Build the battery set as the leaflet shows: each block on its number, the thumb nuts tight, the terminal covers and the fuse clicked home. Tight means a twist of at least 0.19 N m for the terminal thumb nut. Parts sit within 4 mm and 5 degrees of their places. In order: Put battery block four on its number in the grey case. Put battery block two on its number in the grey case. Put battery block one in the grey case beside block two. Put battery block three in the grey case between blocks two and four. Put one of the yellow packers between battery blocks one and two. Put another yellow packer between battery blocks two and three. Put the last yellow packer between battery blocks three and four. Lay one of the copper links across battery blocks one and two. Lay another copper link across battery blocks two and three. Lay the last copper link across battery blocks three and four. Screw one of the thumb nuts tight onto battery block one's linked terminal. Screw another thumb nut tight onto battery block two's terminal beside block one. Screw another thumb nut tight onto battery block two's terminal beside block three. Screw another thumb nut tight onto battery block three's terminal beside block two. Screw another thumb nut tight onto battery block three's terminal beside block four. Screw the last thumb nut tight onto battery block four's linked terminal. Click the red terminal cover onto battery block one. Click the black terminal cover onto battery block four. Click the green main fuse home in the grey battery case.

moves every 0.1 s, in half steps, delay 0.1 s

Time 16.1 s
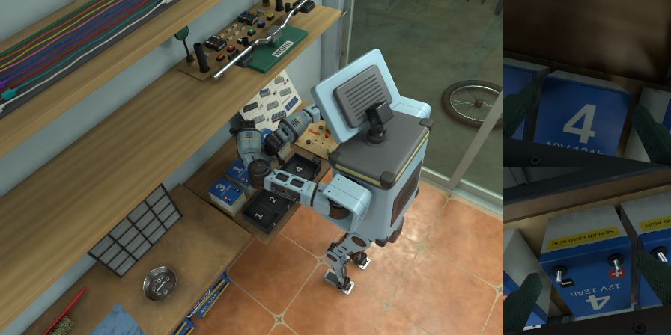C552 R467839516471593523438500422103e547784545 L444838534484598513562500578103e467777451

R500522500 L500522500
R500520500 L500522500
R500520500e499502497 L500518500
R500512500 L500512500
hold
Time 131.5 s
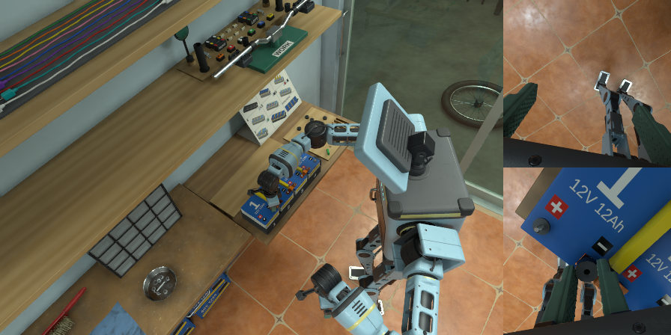C552 R475839447500600500487500599023e529781501 L518812335500600500494500600104e571772280

R499504502500618500500
R499504502500620500500
R499504502498620499500e497502501
R499504502498620499500
R499504502498620499500
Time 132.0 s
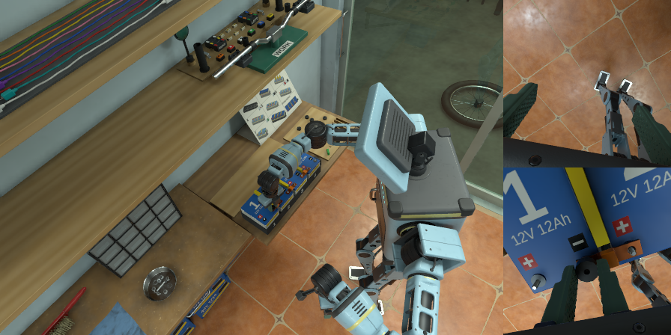C552 R475839447499600500583501556023e529781501 L518813335500600500494500600104e571772280

R499504502500618500500
R499502502500618500500e500498500
R501502503500618500500
R501502503500618500500
R501502503498618499500e500502500
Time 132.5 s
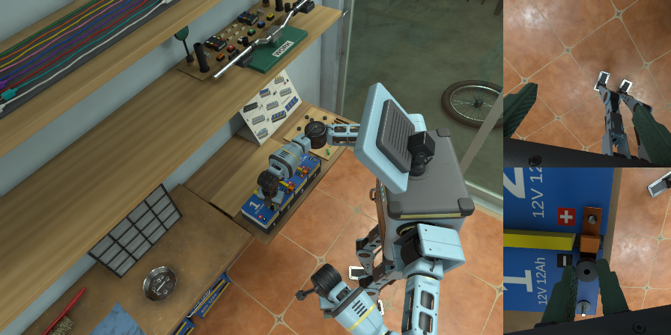C552 R474839447499600500587501450023e529781501 L518812335500600500494500600104e571772280

R501502503498618499500
R501502503500618500500
R502502501501618498500e498500499
R502502501499620497500
R502502501498620499500
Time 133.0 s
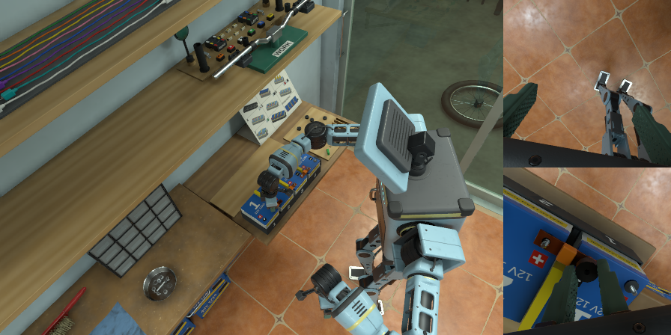C552 R474839447499600500494500400022e529782501 L518812335500600500494500600104e571772280

R502502501498618499500e500502500
R502502501498618499500
R502502501498618499500
R500502500498618499500
R500502500498618499500e500500500
